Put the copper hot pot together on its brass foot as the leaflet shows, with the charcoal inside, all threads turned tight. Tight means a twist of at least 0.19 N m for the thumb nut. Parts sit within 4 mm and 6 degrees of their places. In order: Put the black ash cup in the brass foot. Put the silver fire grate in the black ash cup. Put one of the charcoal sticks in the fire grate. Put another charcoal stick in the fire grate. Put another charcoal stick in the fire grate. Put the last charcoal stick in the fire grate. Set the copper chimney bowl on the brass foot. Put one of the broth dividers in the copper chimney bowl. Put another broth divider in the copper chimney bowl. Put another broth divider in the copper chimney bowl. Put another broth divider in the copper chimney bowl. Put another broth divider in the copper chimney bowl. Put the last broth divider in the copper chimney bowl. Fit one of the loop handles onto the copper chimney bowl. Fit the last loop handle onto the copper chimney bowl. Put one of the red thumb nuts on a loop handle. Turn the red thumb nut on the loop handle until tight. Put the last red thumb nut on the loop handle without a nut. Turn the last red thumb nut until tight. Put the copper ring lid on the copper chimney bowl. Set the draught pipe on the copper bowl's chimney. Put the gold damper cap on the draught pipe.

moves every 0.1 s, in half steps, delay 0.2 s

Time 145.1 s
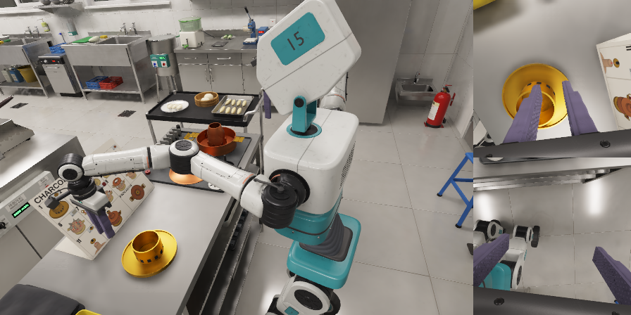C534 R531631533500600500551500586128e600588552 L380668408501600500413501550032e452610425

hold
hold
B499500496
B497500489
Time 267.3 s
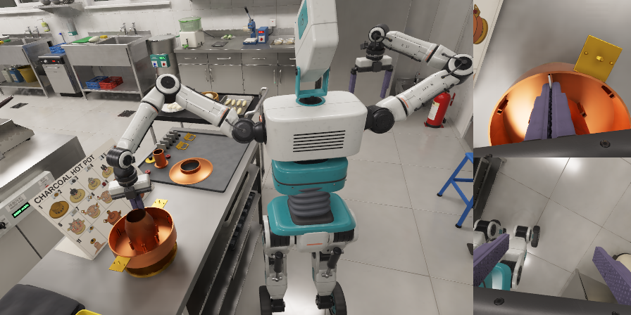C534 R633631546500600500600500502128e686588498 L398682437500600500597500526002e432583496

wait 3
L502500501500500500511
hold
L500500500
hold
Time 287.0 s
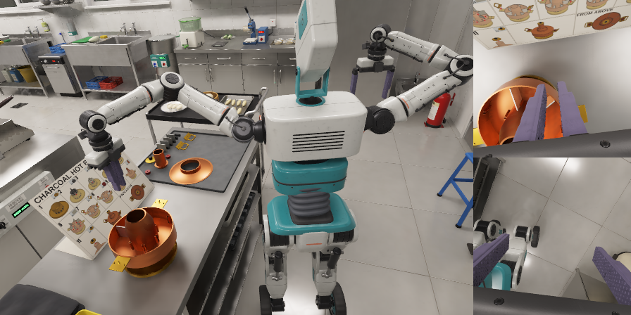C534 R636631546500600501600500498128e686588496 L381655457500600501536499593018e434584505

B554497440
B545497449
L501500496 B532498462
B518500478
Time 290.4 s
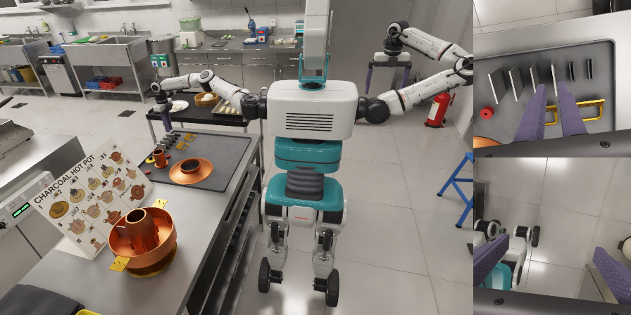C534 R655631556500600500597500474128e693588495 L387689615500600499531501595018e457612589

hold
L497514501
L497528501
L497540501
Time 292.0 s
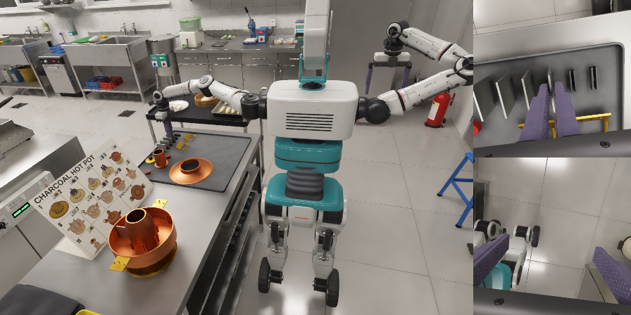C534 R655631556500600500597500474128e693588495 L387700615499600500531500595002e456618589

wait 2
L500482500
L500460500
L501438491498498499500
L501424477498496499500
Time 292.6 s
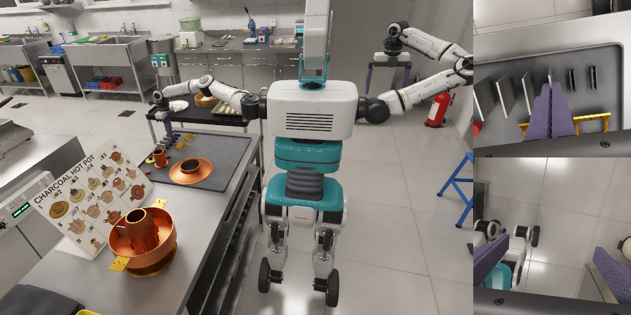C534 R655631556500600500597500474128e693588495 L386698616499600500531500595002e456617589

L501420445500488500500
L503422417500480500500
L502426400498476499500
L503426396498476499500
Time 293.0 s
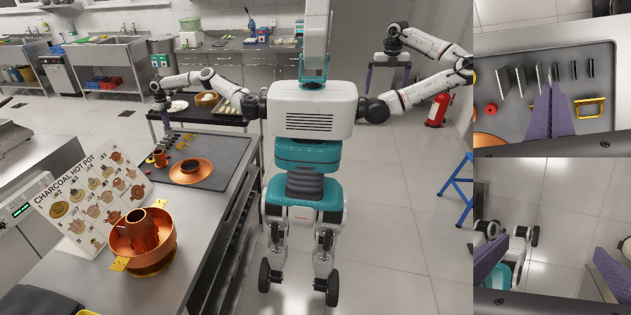C534 R655631556500600500597500474128e693588495 L387683610499600500527500596002e459606590

L502426393498476499500
L502426393498476499500
L502426393498476499500
L502428393498476499500
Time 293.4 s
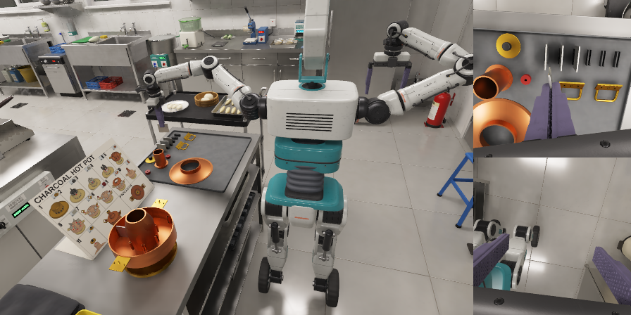C534 R655631556500600500597500474128e692588495 L387667588500600501509499600002e463594588

L503436389498474499500
L502448383498474499500
L503464377498472499500
L503478374498470499500
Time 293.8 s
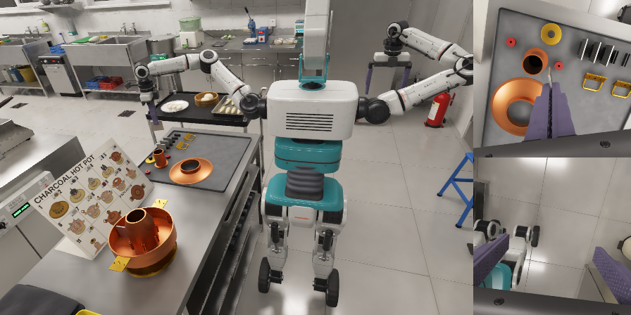C534 R655631556500600500597500474128e693588495 L388651564500600501490499599002e461586582

L502490386498472499500
L502498400497476501500
L500502425497484501500
L499500451497490501500
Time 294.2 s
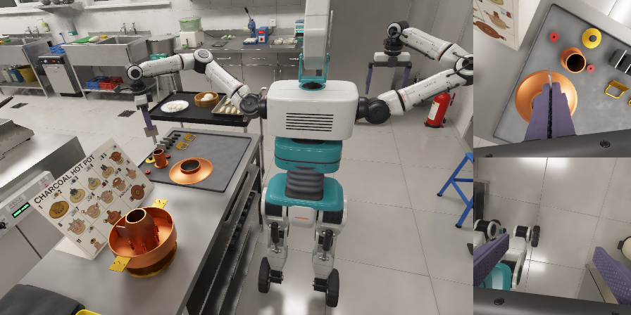C534 R655631556500600500597500474128e693588495 L389645538500600501469499595002e455583573

L500500476498494499500
hold
hold
hold
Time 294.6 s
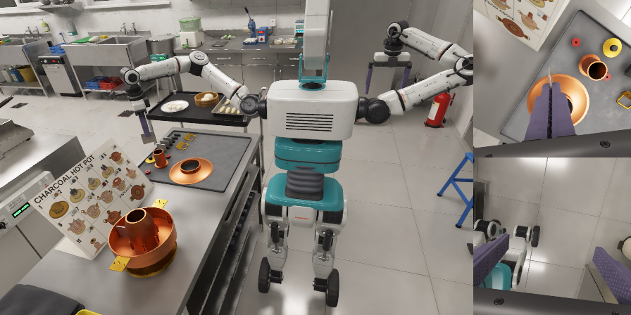C534 R655631556500600500597500474128e693588495 L390645526500600500460500592002e451584569

B497500503
B487500513
B473499527
B459499541
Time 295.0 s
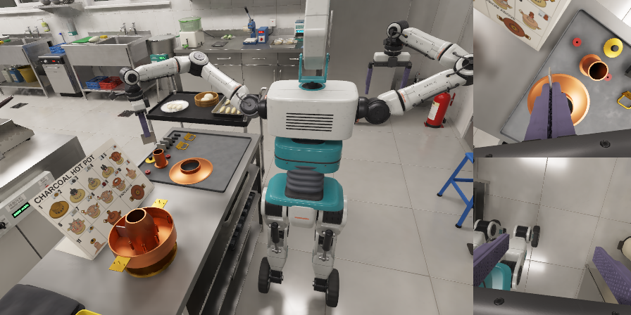C534 R655631556500600500597500474128e692588495 L390646526501600500460500592002e450584568

R496498495 L498500492 B449498551
L499500494 B443497558
R500500500 B440496562
B440496561
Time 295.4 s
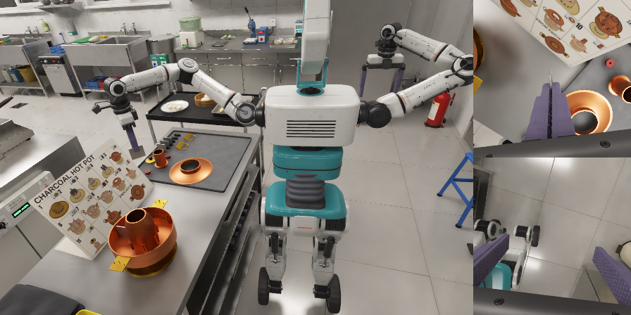C534 R645631551500600500599500486128e689588494 L385645490501600500450500586002e440584539

L501500498499500502500 B444497557
B451498550
B462499539
B475499526
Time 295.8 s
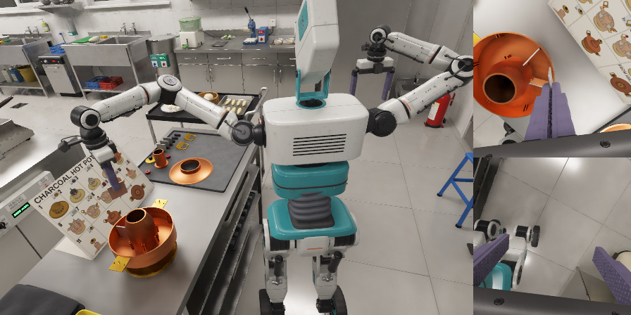C534 R631631539500600500600500504128e684587492 L386646431500600501435500576002e432584491

R502502504 L500498507 B489499512
R502502504
L500498507
hold
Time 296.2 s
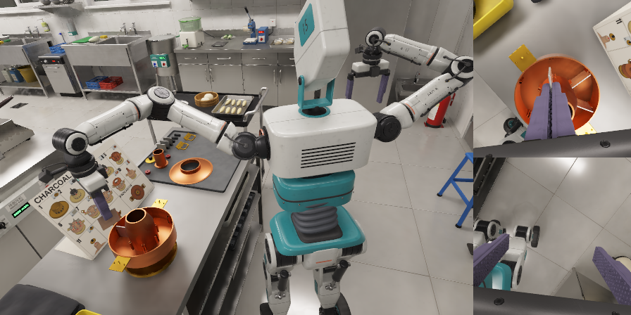C534 R625631533500600501599500513128e682588491 L390646404500600501428500570002e431584468

hold
hold
hold
hold
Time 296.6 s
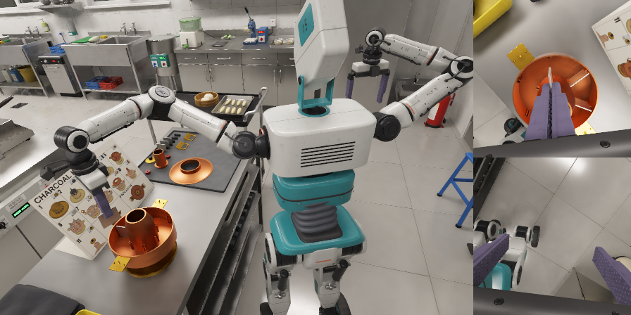C534 R625631534500600500599500512128e682588491 L390646406500600500429500570002e431584469

hold
L497512493
L495526489
L496538492500498500500
L498544496
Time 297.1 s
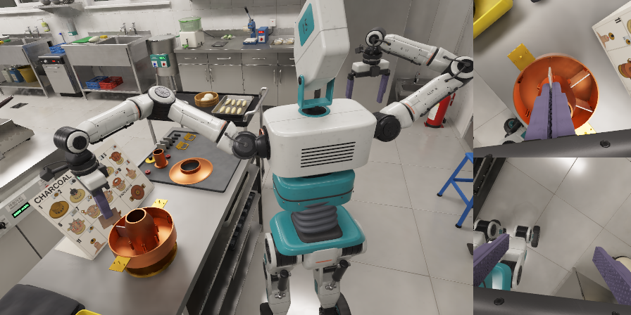C534 R625631534500600500599500512128e682588491 L390646406500600500429500570002e431584469

L500544500
L500544500
L502544501
L502544501
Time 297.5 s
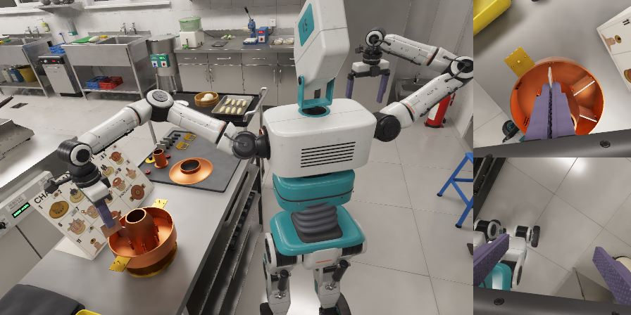C534 R625631533500600500599500512128e682588491 L389656405500600500428500569002e429587468

L502538501
L502530501
L500518500
hold
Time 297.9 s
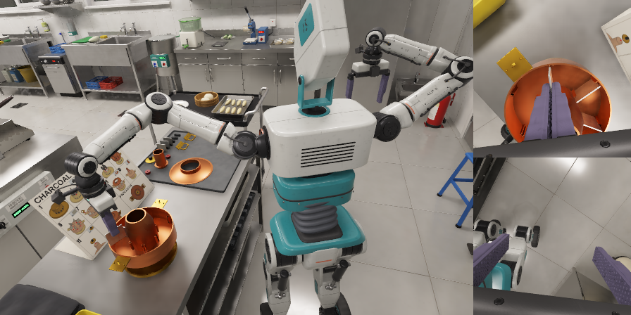C534 R625631533500600500599500512128e682588491 L390665405500600500428500569002e428589469

hold
hold
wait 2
L502504501
L503508502
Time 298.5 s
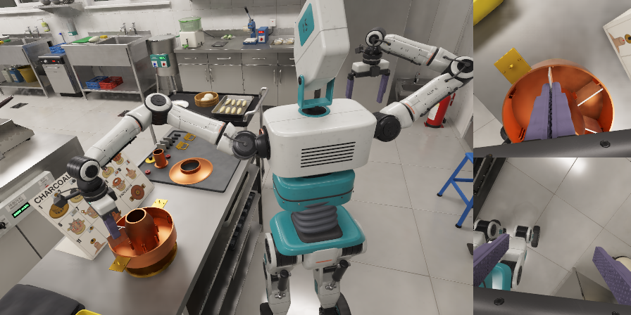C534 R625631533500600500599500512128e682588491 L390667405500600500428500569002e428590469

L502510504
L501510503
L500510500
L501512498
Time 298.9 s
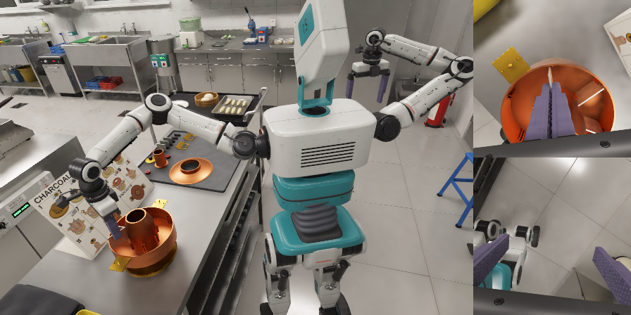C534 R625631533500600500599500512128e682588491 L390669405500600500428500569002e428590469

L500512500
L500512500
L500512500
L500510500
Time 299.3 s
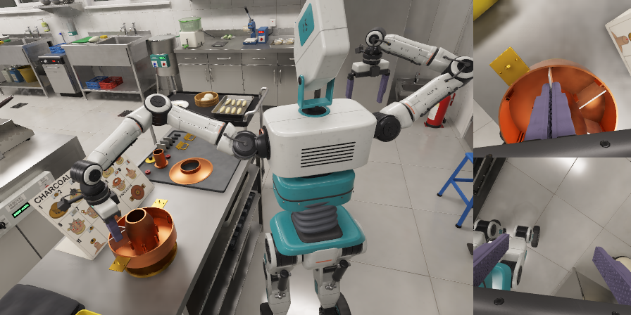C534 R625631533500600500599500512128e682588491 L390672405500600500428500569002e427590469

L500510500
L500512500
L500512500
L500510500
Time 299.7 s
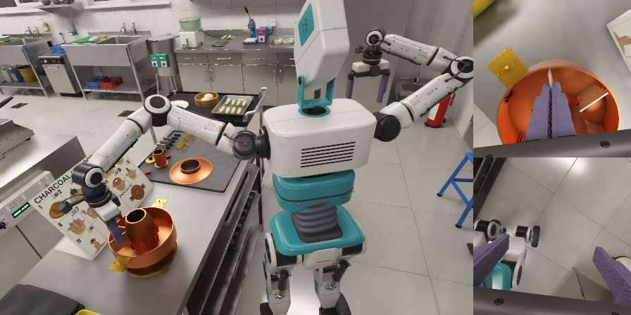C534 R625631533500600500599500512128e682588491 L390674405500600500428500569002e427591469

L500510500
L500510500
L500512500
L500512500
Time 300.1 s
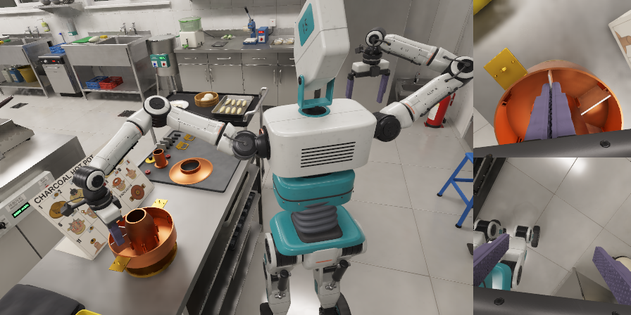C534 R625631533500600500599500512128e682588491 L390677405500600500428500569002e427592469

L500510500
L500510500
L500510500
L500510500
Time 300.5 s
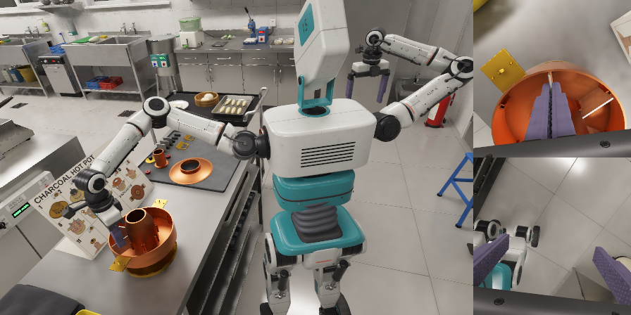C534 R625631533500600500599500512128e682588491 L390679405500600500428500569002e426592468

L500512500
L500512500
L500510500
L501506498
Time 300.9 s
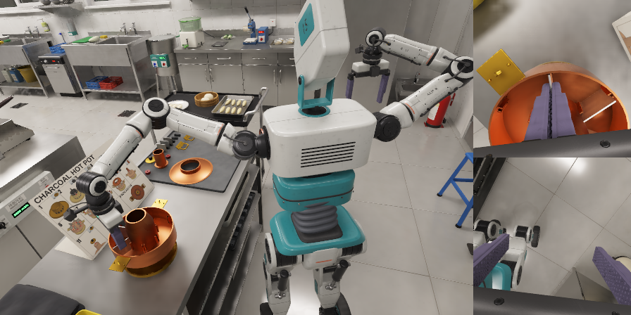C534 R625631533500600500599500512128e682588491 L390682405500600500428500569002e426593468

hold
hold
L500500500500500500500
hold
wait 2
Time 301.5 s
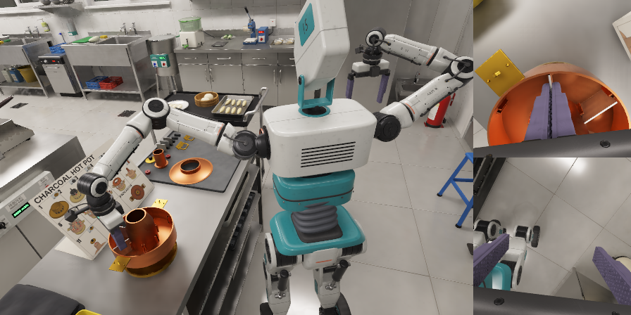C534 R625631533500600500599500512128e682588491 L390682405499600500428500570002e426593468

L498500499500500500511
hold
L500500500
hold
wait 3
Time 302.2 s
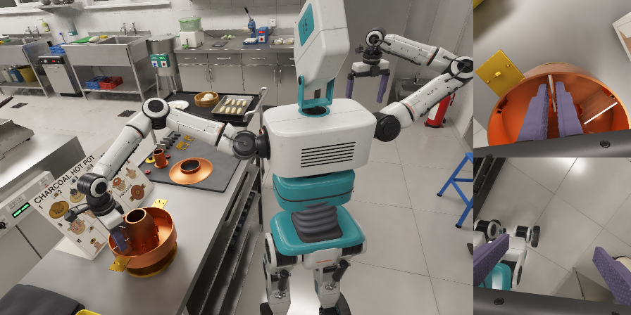C534 R625631533500600500599500512128e682588491 L390682405500600500428500569013e426593468

hold
L500484500
L502464501
L502440501
L500422500500500500505
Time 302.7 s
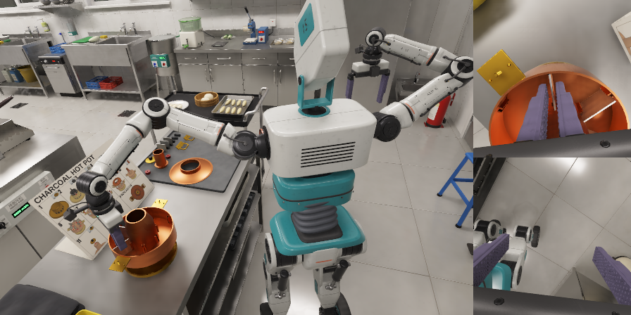C534 R625631533500600500599500512128e682588491 L390680405500600500428500569013e426593468

L500414500
L500416500
L500434500
L500456500
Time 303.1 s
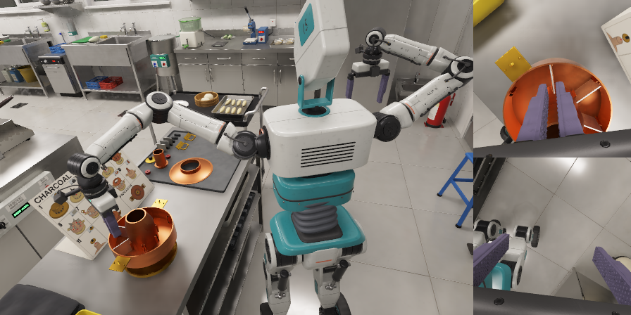C534 R625631533500600500599500512128e682588491 L390663405499600500428500570013e428589470

L500478500
hold
hold
hold
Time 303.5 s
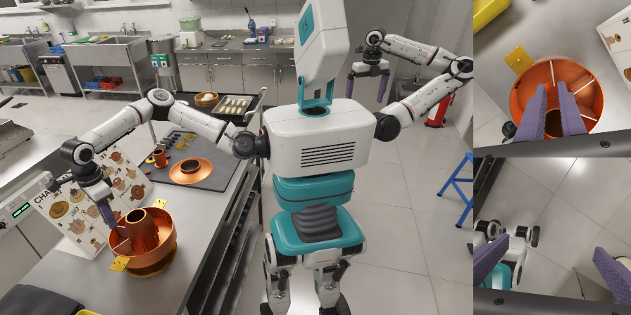C534 R625631533500600500599500512128e682588491 L390655405499600500428500569018e430586470

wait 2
B503500497
B513500488
B526499475
R501502506 L499498509 B539499462
B550498452
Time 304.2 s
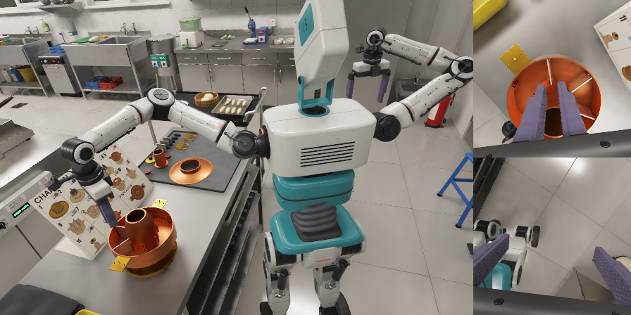C534 R626630534500600501599500511128e683588491 L389655409500600500429500570018e430586473

B557497445
L501500503 B561497442
B561497441
B557497444
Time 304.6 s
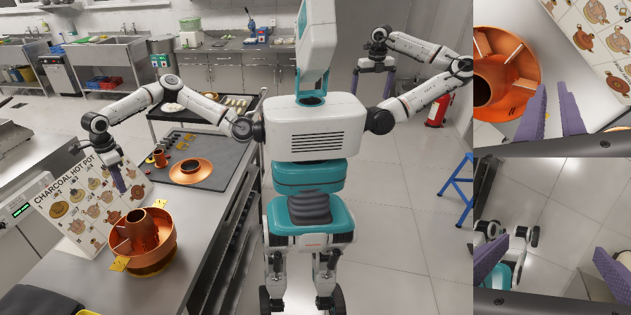C534 R636631544500600500600500497128e686588494 L384655454500600500439500580018e433586511

R501500498 B551497450
B541498459
B530499470
B516500484
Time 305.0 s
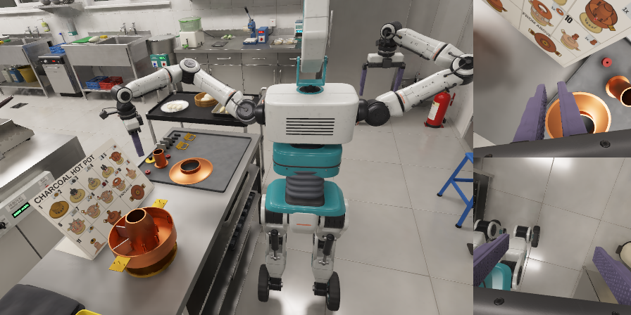C534 R650631556500600500598500480128e691588497 L386655509499600499454500589018e444586557

R497498498 L498502492
hold
hold
hold
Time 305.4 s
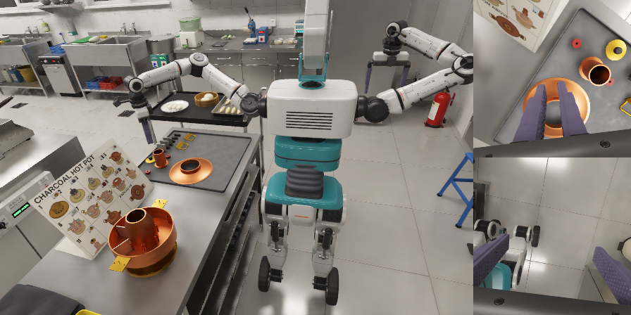C534 R656631559500600500597500475128e693588498 L389655528499600499459500591018e450586572

hold
hold
hold
L499508516500504500500
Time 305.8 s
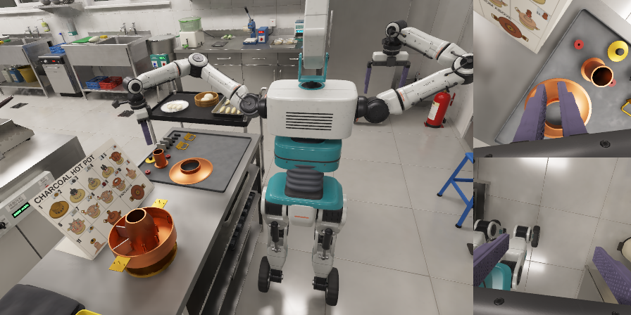C534 R655631558500600500597500475128e692588498 L389655526499600500459500591018e450586571

L499516538500510500500
L498526564500516500500
L497536587500522500500
L494542605500528500500
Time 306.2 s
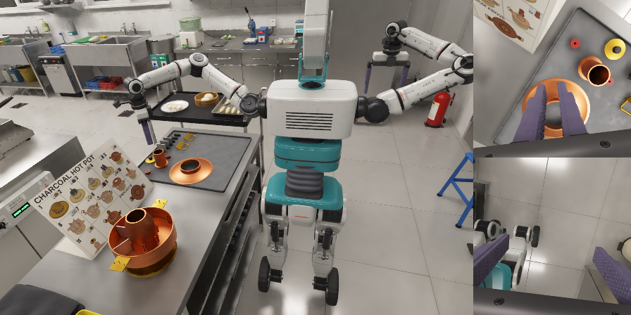C534 R655631558500600500597500475128e692588498 L389657530499600500462500593018e451586573

L493546614500530500500
L494550616500530500500
L494550619500532500500
L494548619503532499500
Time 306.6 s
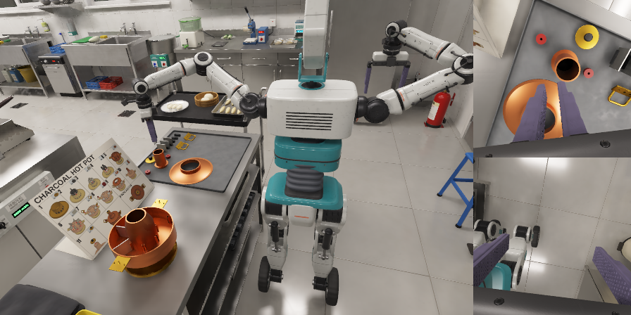C534 R655631558500600500597500475128e692588498 L387666551500600500481500598018e456588581

L494548619503530499500
L495550618502530501500
L494548616502530501500
L493544606503528499500
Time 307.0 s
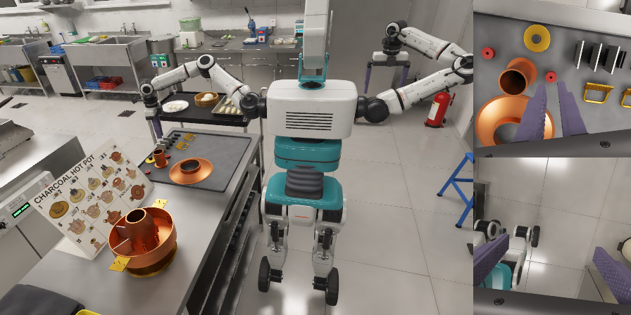C534 R655631558500600500597500475128e692588498 L386677577500600499505501600018e459594586

L493538592503524499500
L496528567502518501500
L497516544502512501500
L498508521
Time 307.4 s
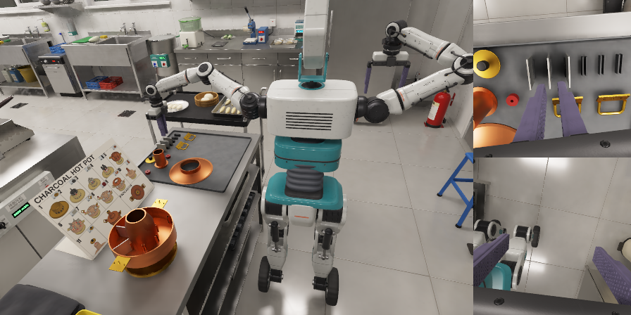C534 R655631558500600500597500475128e693588498 L385686601501600499525500597018e457603589

hold
hold
hold
hold
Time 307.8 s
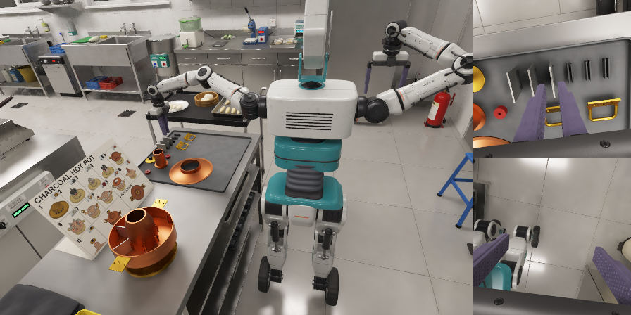C534 R655631558500600500597500475128e692588498 L384689606500600500530500595018e456606589

hold
hold
L498498499
hold
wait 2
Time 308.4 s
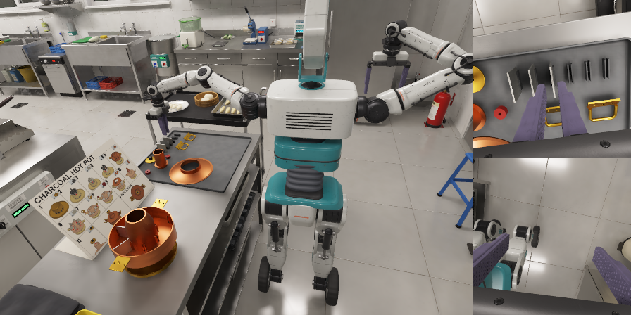C534 R655631558500600500597500475128e692588498 L384689606500600500530500595018e456606589

L500516500
L499530502500502500500
L499540502
L499542502
L497536501
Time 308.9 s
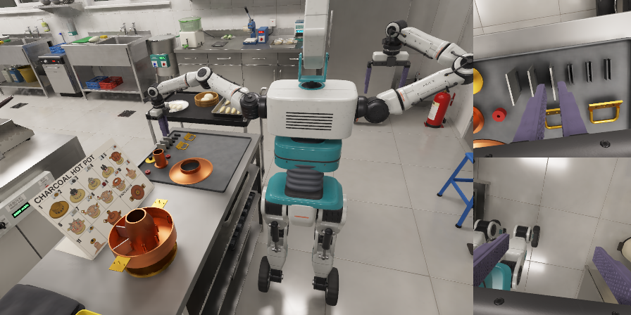C534 R655631558500600500597500475128e692588498 L384692606500600500531500595018e455608589

L500526500
hold
L500504500
hold
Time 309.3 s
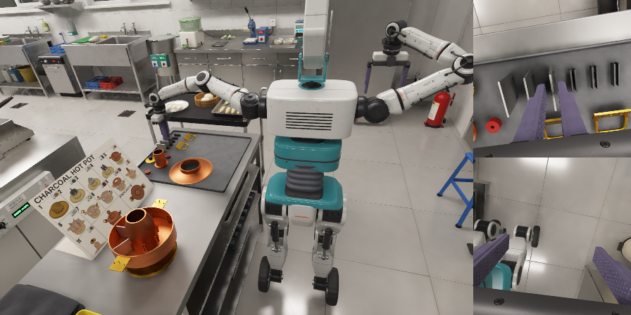C534 R655631558500600500597500475128e692588498 L384700607500600500531500595018e454612588

L500500500500500500482
hold
hold
hold
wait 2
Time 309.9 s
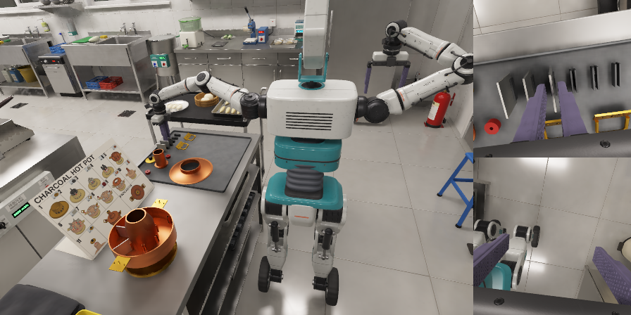C534 R655631558500600500597500475128e692588498 L384700607500600500531500595018e454612589

hold
hold
L500482500
L499464497
L501442491500498500500
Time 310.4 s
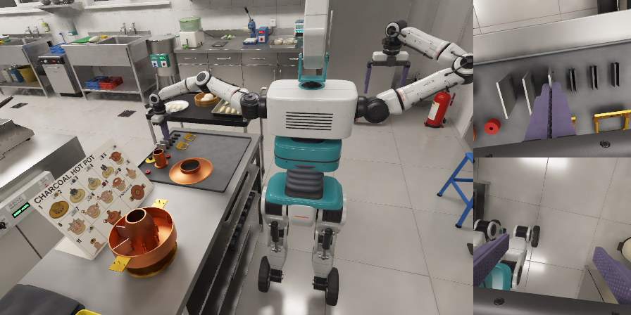C534 R655631558500600500597500475128e692588498 L384700607500600500531500595002e454612589

L506428480500492500500
L514426454500474500500
L520432424498456499500
L524434407498446499500
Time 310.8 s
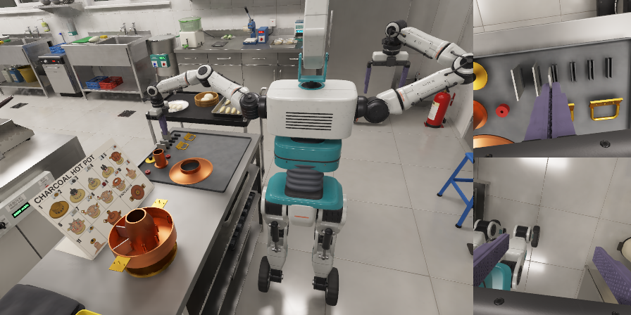C534 R655631558500600500597500475128e692588498 L384686603500600501526499596002e456605589

L527436400498442499500
L528436398498442499500
L526436397497442498500
L526436397497442498500
